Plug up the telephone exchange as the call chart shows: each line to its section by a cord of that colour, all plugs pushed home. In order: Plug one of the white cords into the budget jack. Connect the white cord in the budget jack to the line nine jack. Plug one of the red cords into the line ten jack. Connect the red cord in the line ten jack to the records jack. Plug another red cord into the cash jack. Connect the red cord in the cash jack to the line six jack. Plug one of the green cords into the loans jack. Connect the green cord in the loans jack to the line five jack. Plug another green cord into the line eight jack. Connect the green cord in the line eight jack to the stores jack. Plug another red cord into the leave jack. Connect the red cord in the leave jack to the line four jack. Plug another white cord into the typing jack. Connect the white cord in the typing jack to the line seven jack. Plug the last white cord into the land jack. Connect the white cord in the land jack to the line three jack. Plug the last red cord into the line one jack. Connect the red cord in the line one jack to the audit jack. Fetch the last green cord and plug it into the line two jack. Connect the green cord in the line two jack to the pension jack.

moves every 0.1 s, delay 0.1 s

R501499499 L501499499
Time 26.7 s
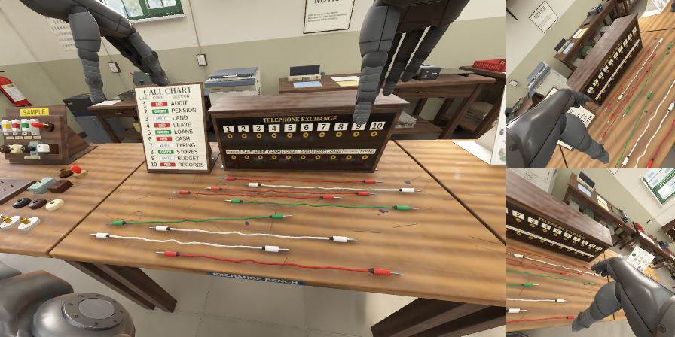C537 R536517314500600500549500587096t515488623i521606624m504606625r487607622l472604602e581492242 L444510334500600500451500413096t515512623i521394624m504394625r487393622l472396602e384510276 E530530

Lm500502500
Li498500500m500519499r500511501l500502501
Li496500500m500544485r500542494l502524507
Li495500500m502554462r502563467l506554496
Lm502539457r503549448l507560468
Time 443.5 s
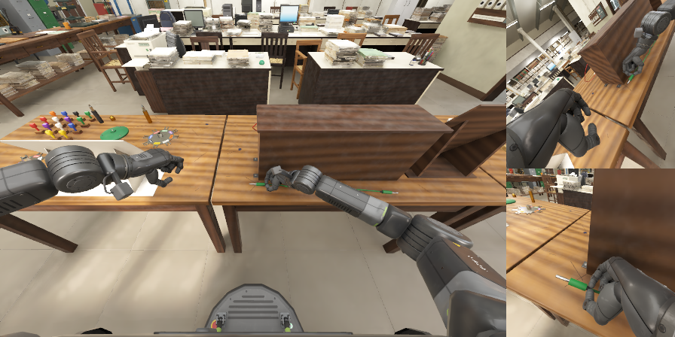C547 R511640361449586496493500600000t518536606i519553608m506544565r490542557l479541552e600596289 L438598337515596522446526420007t518469606i518437608m506457574r490460566l479461560e364546251 E500546

R507488498502502502500t500505498i500495498
R515476496503505504500t501506497i501494497m500500499
R525464494505507507500
R531456493506509509500t500507497m500501498r500501499l500501499
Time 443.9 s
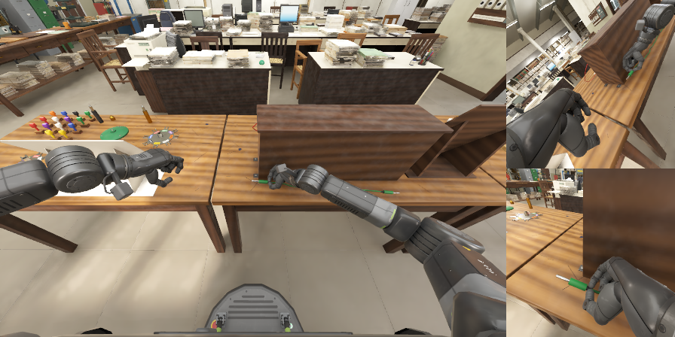C547 R517632361444583503499496600000t518536606i519553608m506544564r490543557l478541552e606595285 L438598337515596522446526420007t518469606i518437608m506457574r490460566l479461560e364546251 E500546

R534449493507510510500t500507497e532484475
R534448493507510511500t500508496i501492495
R533448493507510511500t501509495i501491495
R533449493506510511500t501511494i502490494
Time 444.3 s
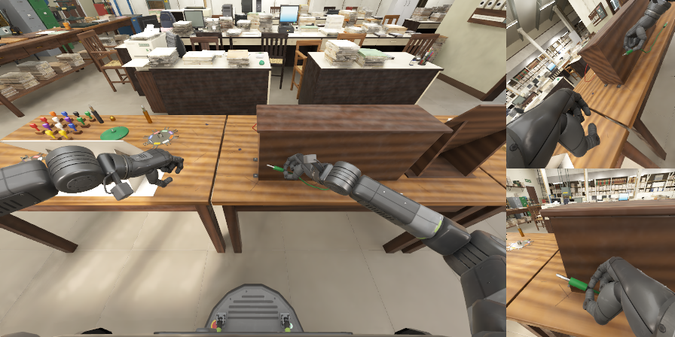C547 R530610359434573520515487598000t518537606i519553608m506545563r490543556l478542551e618589275 L438598337515596522446526420007t518469606i518437608m506457574r490460566l479461560e364546252 E500546

R532448492507510511500t501512494i502489493
R532447492507510511500t501514493i501488492
R530447492507511511500t502514492e520477476
R529446492507511512500i503487492
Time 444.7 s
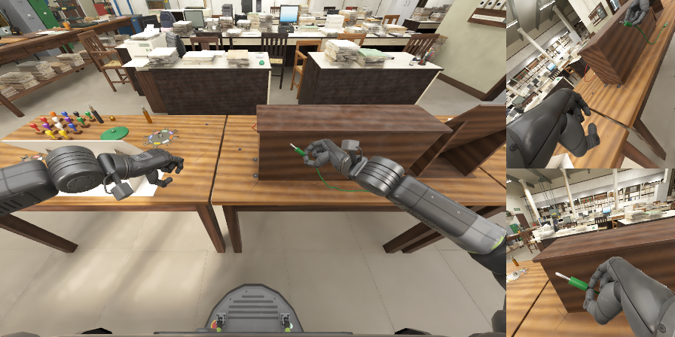C547 R543588357428559537532482593000t517537606i519552608m506545563r490543556l478542551e627580264 L438598337515596522445527420007t518469606i518437608m506457574r490460566l479461560e364546252 E500546

R528446491508511512500t502513493i503488493
R527445491508512512500t502514492i503487491
R525445491508512512500
R523446491508512512500
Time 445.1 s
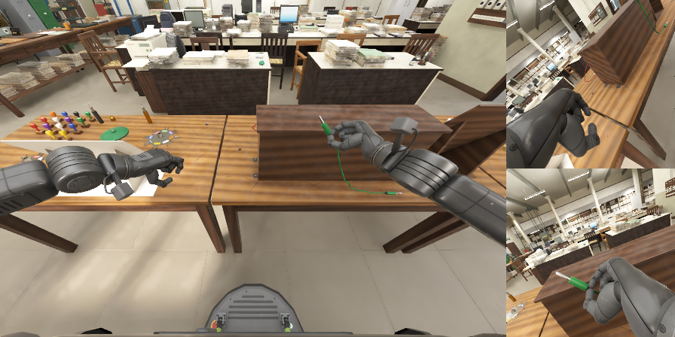C547 R554565354427542554551479584000t517537607i519552608m506545563r490543556l478542551e633572256 L438598337515596522445527420007t518469606i518437608m506457574r490460566l479461560e364546252 E500546

R522444490509513513500e506482489
R520444490509513514500e504486494
R519443490509513514500e502492500
R518444490509513513500
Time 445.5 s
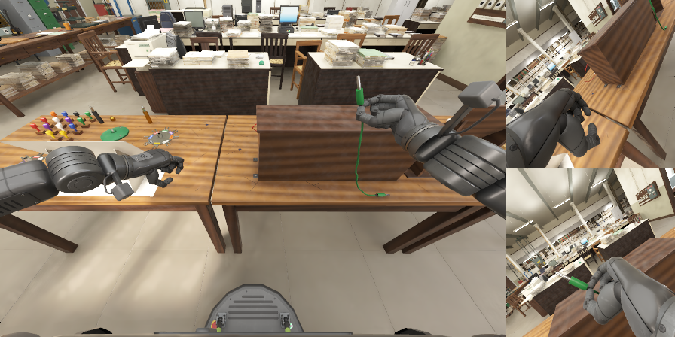C547 R563541350433520571569481570000t517537607i519552608m506545563r490543556l478542551e635566253 L438598337515596522445527420007t518469606i518437608m506457574r490460566l479461560e364546252 E500546

R518444490509513513500
R518444491509513513500
R518444491509513514500e489503536
R517445491509513513500e486498542
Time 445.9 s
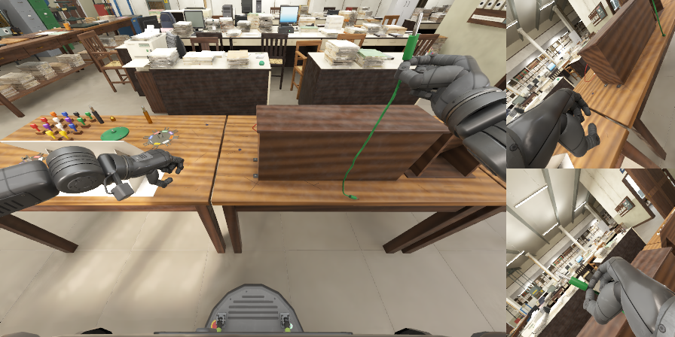C547 R571517346446499584583488554000t517537607i519552608m506545563r490543556l478542551e632568263 L438598337515596522445526420007t518469606i518437608m506457574r490460566l479461560e364546252 E500546

R516446491509513513500e485493544
R514450492508512512500e483487543
R511461493506509509500
R508473495504506506500
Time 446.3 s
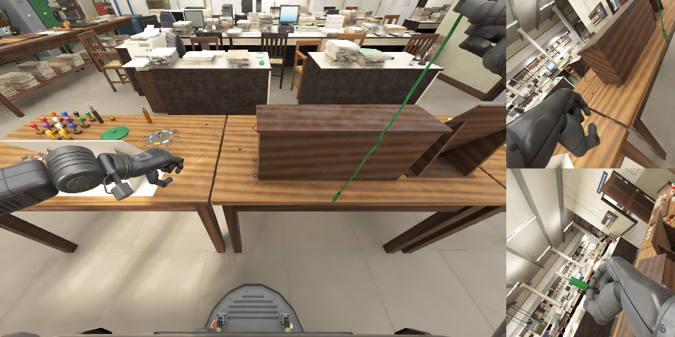C547 R578497343461482590592498539000t517537607i519552608m506545563r490543556l478542551e625563279 L438598337515596522445526420007t518469606i518437608m506457574r490460566l479461560e364546252 E500546

R504486498
R502495499
Rt502512493i503489493r500500499
Rt501508496i502492496
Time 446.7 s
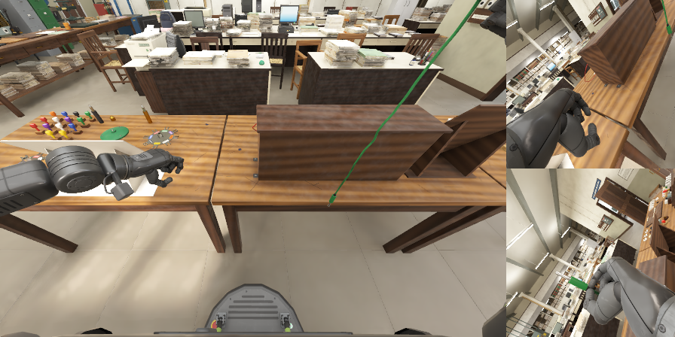C547 R579493343464480591593500536000t517537607i519552608m506545563r490543556l478542551e624561282 L438598337515596522445526420007t518469606i518437608m506457574r490460566l479461560e364546252 E500546

Rt501507496i501493496
hold
Rt501507496
hold
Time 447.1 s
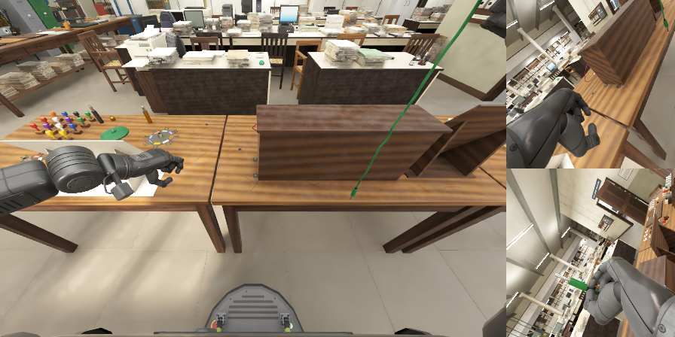C547 R579493343464479591593500536000t517537607i519552608m506545563r490543556l478542551e624562282 L438598337515596522445526420007t518469606i518437608m506457574r490460566l479461560e364546252 E500546

hold
hold
B500501504
B501503510
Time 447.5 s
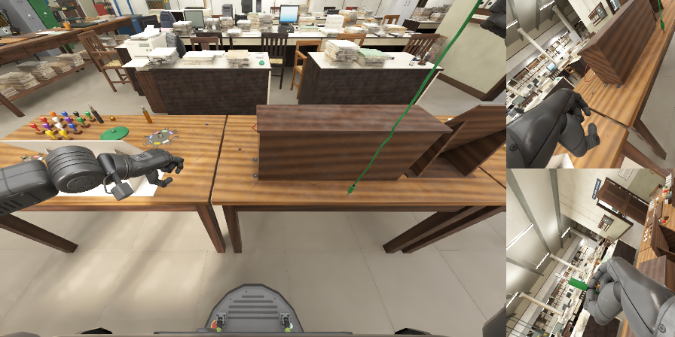C547 R579493343464479591593500537000t517537607i519552608m506545563r490543556l478542551e624562282 L438598337515596522445526420007t518469606i518437608m506457574r490460566l479461560e363546252 E500546

B502506517
R498499501500501500500 B503508524
B504510531
B504511537
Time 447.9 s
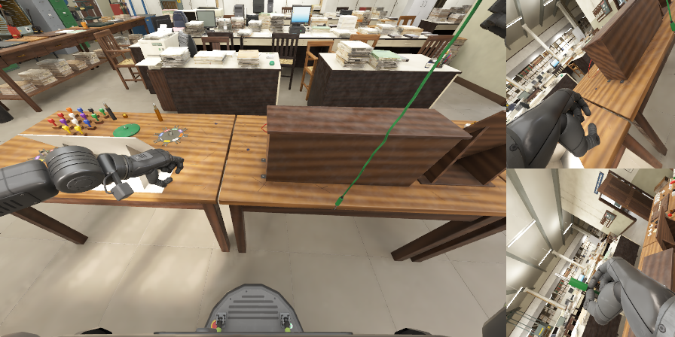C547 R579493343465479591593500536000t517537607i519552608m506545563r490543556l478542551e623561283 L438598337515596522445526420007t518469606i518437608m506457574r490460566l479461560e363546252 E500546

B504513542
B505515548
B506518555
B506519560
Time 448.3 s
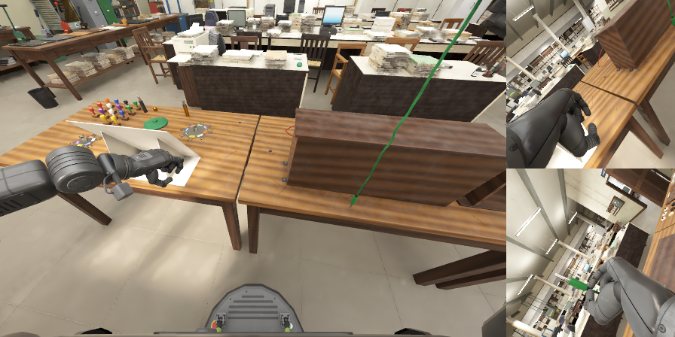C547 R579493343465479591593500536000t517537607i519552608m506545563r490543556l478542551e623561283 L438598337515596522445526420007t518469606i518437608m506457574r490460566l479461560e363546252 E500546

B507520563
B507521567
B507523571
B507524575
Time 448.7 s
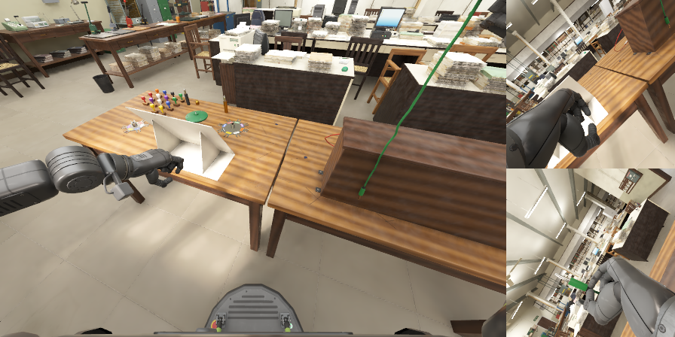C547 R579493343465479591593500536000t517537607i519552608m506545563r490543556l478542551e623561282 L438598337515596522445526420007t518469606i518437608m506457574r490460566l479461560e363546251 E500546

B508525579
B508526581
B508527583
B508527584
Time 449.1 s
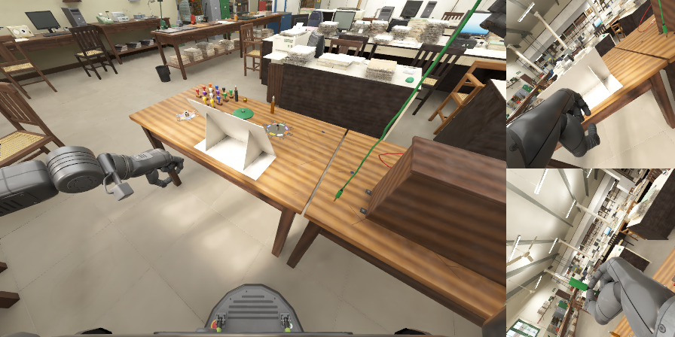C547 R579493343465479591593500536000t517537607i519552608m506545563r490543556l478542551e623561282 L438598337515596522445526420007t518469606i518437608m506457574r490460566l479461560e363546251 E500546

B508526583
B508526583
B508527584
B508526582
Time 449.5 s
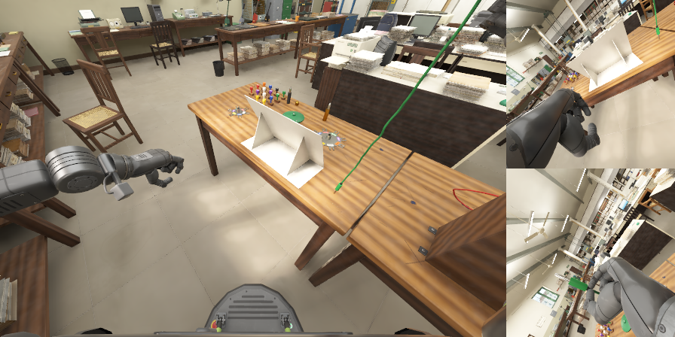C547 R579493343465479591593500536000t517537607i519552608m506545563r490543556l478542551e623561282 L438598337515596522445526420007t518469606i518437608m506457574r490460566l479461560e363546251 E500546

B508526580
B508525579
B508524576
B507523573
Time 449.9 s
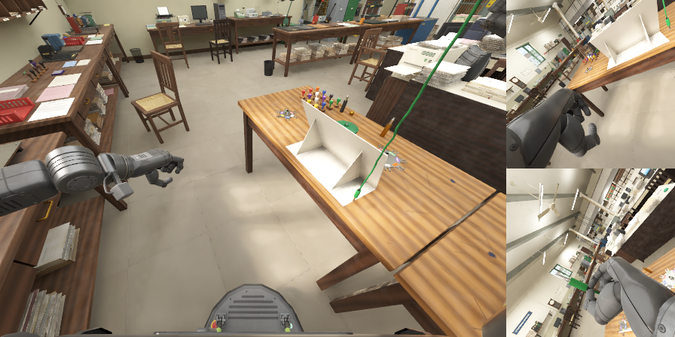C547 R579493343465479591593500536000t517537607i519552608m506545563r490543556l478542551e624561282 L438598337515596522446526420007t518469606i518437608m506457574r490460566l479461560e364546251 E500546

B507523570
B507521565
B506519560
B505518556
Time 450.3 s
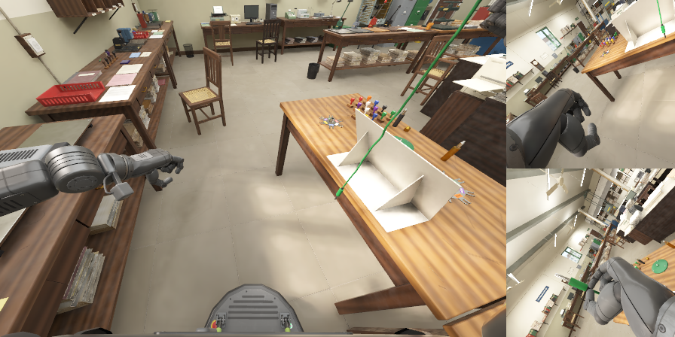C547 R579493343465479591593500536000t517537607i519552608m506545563r490543556l478542551e624561282 L438598337515596522446527420007t518469606i518437608m506457574r490460566l479461560e364546251 E500546

B505516552
B505514546
B505512539
B504510532
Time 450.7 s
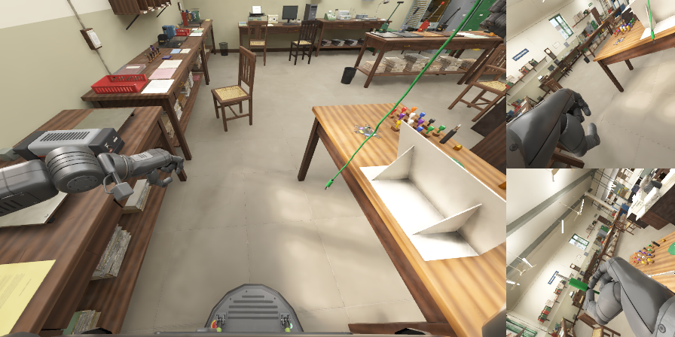C547 R579493343465479591593500536000t517537607i519552608m506545563r490543556l478542551e624561283 L438598337515596522446527420007t518469606i518437608m506457574r490460566l479461560e364546252 E500546

B503508526
B502506520
B501504513
B501502506
